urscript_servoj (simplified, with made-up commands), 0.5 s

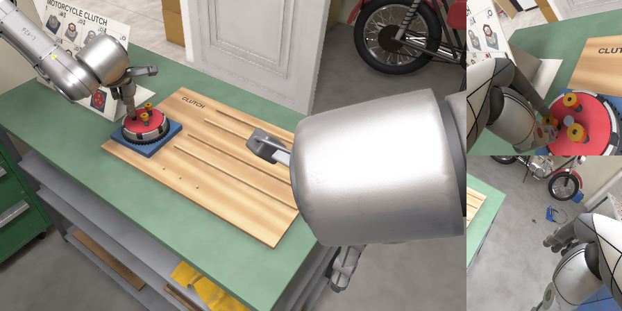R joints 81 93 -57 115 -93 75 -135, 535 -318 304, 0 0 -100, 100 0 0, 104, tips 9 -10 133, 25 112 135, 7 113 135, -11 113 131. L joints 86 74 -100 132 61 -95 144, 557 342 94, -1 0 -100, -43 -90 0, 5, tips 16 -34 134, 17 -64 135, 7 -47 71, -11 -45 62. Torso joints 587. Camera 283 -392 659, 45 55 -71, 76 -65 -2
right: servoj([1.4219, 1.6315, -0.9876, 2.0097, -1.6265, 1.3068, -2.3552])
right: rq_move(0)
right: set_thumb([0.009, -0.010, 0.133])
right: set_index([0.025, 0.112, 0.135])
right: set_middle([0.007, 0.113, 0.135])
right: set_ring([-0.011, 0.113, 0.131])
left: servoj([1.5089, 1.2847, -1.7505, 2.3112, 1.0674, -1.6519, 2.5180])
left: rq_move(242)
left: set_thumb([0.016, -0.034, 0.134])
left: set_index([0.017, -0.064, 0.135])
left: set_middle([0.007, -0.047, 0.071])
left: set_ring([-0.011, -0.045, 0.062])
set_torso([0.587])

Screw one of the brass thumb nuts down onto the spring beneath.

right: servoj([1.4213, 1.6305, -0.9884, 2.0096, -1.6285, 1.3066, -2.3547])
left: servoj([1.4227, 1.5658, -1.8231, 2.3600, 0.6397, -0.9485, 1.6170])
left: rq_move(255)
left: set_thumb([0.017, -0.053, 0.127])
left: set_index([0.020, -0.047, 0.128])
left: set_middle([0.007, -0.048, 0.068])
left: set_ring([-0.011, -0.047, 0.060])
